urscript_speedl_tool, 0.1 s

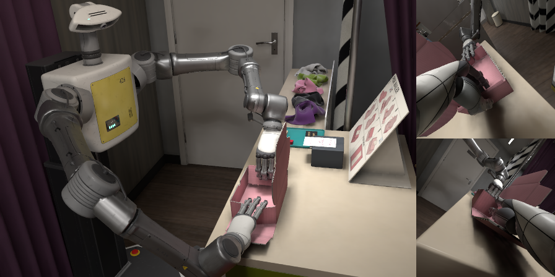R 62 752 945, 26 81 52, 34 -58 74, 39, tips 30 104 101, 29 154 105, 5 166 110, -20 157 105. L 145 683 1187, 0 100 0, 32 0 95, 19, tips 16 -33 133, 25 -68 135, 6 -69 135, -11 -68 131. Base. Camera 1581, -3 41 91, 100 7 0

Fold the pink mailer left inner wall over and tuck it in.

speedl(in_tool([-0.040, 0.075, -0.117, -0.49, -0.18, -0.05]), a=5) # right
rq_move(164) # right
set_thumb([0.000, 0.000, 0.000]) # right
set_index([0.000, 0.000, 0.000]) # right
set_middle([0.000, 0.000, 0.000]) # right
set_ring([0.000, 0.000, 0.000]) # right
speedl(in_tool([-0.001, 0.000, -0.028, 0.00, 0.00, 0.00]), a=5) # left
rq_move(211) # left
set_thumb([0.000, 0.000, 0.000]) # left
set_index([0.000, 0.000, 0.000]) # left
set_middle([0.000, 0.000, 0.000]) # left
set_ring([0.000, -0.010, 0.000]) # left
set_base([0.000, 0.000, 0.00])
